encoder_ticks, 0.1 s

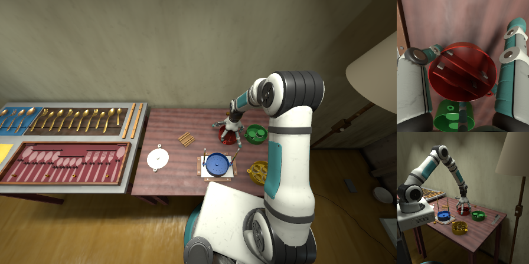R joints -20 43 103 0 33 46, 556 185 43, 0 0 -100, 90 -44 0, 122, tips 0 -71 147, 108 -35 134, 40 55 147, -39 54 146, -108 -35 134. Torso joints 655. Base. Camera 9 211 847, 51 17 -84, 32 -95 0
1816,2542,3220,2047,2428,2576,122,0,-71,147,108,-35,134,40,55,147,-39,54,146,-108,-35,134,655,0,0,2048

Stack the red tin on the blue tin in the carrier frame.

1817,2530,3224,2046,2436,2576,107,0,-44,145,101,-33,139,26,35,145,-24,33,144,-101,-33,139,655,0,0,2048
